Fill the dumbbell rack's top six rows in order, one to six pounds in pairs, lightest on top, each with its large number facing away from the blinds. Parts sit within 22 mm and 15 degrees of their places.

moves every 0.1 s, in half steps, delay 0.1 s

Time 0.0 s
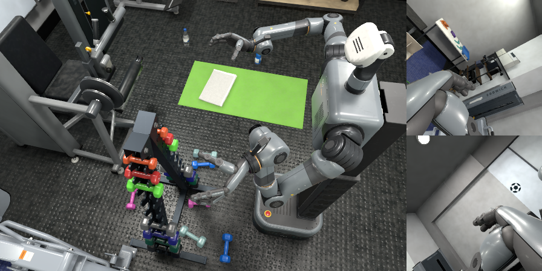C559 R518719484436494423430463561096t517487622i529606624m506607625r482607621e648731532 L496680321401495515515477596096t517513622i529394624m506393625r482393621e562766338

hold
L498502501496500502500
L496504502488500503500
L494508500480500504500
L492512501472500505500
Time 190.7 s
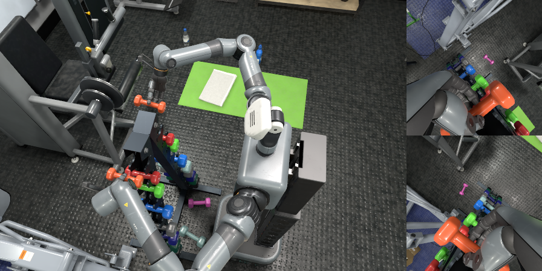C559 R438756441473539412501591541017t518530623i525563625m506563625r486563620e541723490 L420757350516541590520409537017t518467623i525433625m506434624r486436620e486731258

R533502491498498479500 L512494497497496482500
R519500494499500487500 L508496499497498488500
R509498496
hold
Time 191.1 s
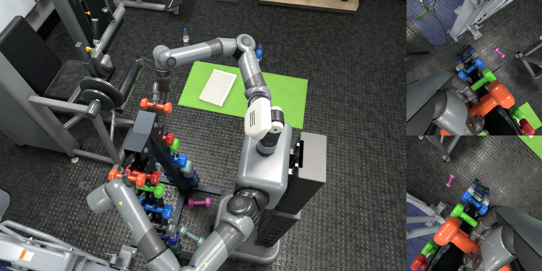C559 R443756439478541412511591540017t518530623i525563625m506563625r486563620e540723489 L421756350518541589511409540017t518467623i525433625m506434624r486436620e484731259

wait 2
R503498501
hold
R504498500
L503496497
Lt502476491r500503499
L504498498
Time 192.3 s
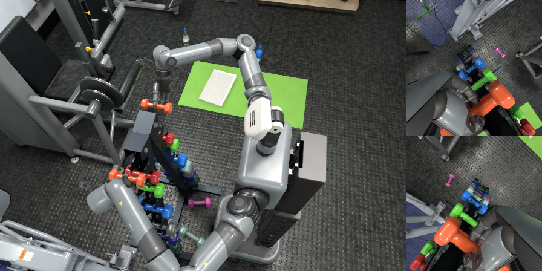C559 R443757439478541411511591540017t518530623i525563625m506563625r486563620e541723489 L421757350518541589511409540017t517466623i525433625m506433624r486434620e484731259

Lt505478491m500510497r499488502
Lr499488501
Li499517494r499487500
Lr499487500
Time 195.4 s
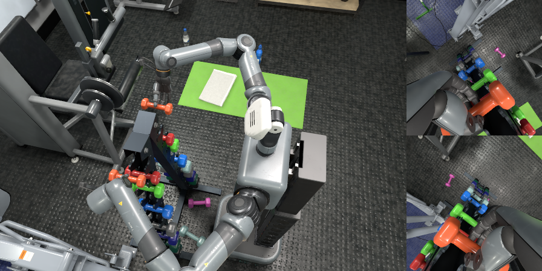C559 R443757437478541411511591539017t516531623i525564625m506565625r482610619e540723489 L422757351519541589511409540017t517466622i525433625m506432625r482389619e483732260

R488512440498498494500e466500490 L520510559500504494500e474504522
R486512436498498494500 L519510561498504494500
R489508437 L518506560498502496500
R491506447 L516506550
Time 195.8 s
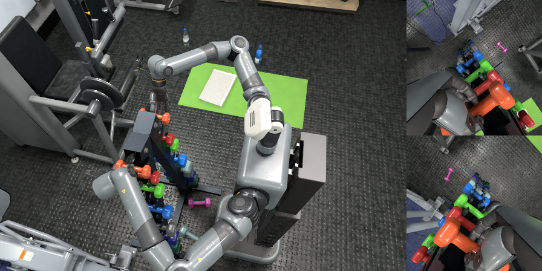C559 R440760424481540410514591538017t516531623i525564625m506565625r482610619e532723487 L425759364523541588508409540017t517466622i525433625m506432625r482389619e477733266

R492510456 L515510541
R495514463 L512516534
R497520473 L509520527
R498524475r499512494 L507522521r499488494
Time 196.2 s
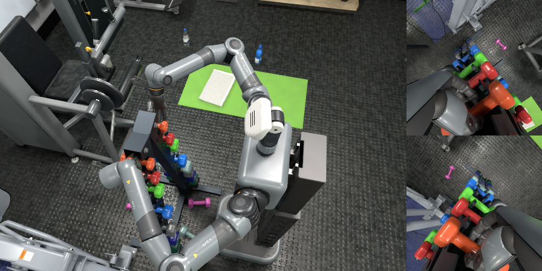C559 R438763417481541411513591539017t516531623i525564625m506565625r481616617e528724486 L427763372523542588508409541017t517466622i525433625m506432625r481384617e474735269

R498526479r499512494 L507526517r499488494
R499522492r499512493 L504524509r499488493
R504512498r499511492 L503512501r499489492
R504502500r499511492 Lr499489492
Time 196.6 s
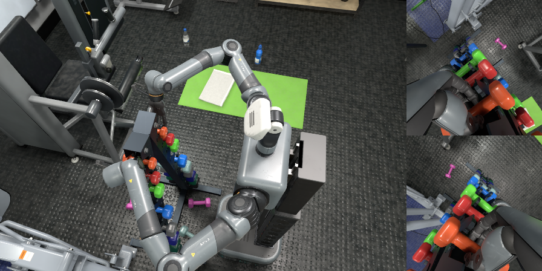C559 R437768414481540410513591538017t516531623i525564625m506565625r480630609e526726486 L428768374523541588508409540017t517466623i525433624m506433625r480370609e473737270

Rr499510491 Lr499490491
hold
L502500499t502498499i500498500m500492500r499494495
Lt504519501i501493500m500493500r500497498
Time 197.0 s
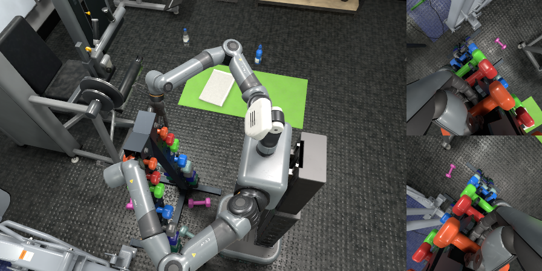C559 R438768414481540410513591538017t516531623i525563625m506565625r479639601e526726486 L428768374522541588508409540017t517466623i525433624m506432625r479360600e473737269

Lt506522501m500493499r500497498
Lt505522500i501494499m500492500r500499498
L500502500t498512499i501491500m500492500
Lt495503500m500495501r500499499
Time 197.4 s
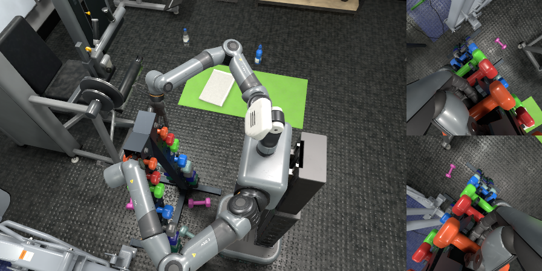C559 R438768414481540410513591538017t516530623i525563625m506565625r479640600e526726486 L428768374522541588508409540050t522489623i526424624m506421624r478357597e474737269

Lt495498500m500498500
hold
hold
hold
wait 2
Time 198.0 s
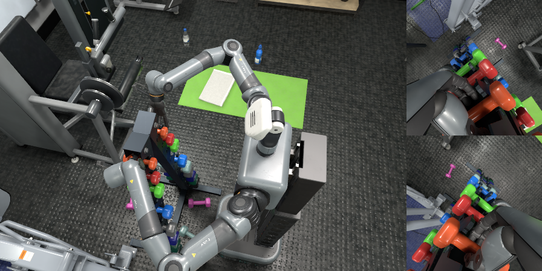C559 R438768414481540410513591538017t516530623i525563625m506565625r479640600e526726486 L428768374522541588508409540052t517487623i527419624m506419624r478356597e474737269

L498500501
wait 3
Rt503483500i501507500m500507500r500502499
Rt506478500i501506500m500506499
Rt508475500m500506499r500502499
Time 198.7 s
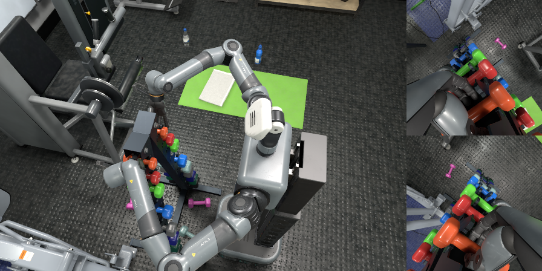C559 R438768414481540410513591538024t518526623i525565625m506567625r478641600e526726486 L428768374522541588508409540052t517487623i527419624m506419624r478356597e473737270

R502500499t501485500i501507500m500507500r500503498
Rt496498500i501508500m500509500
Rt494505500i501509500m500509500
Ri501508500r500501499
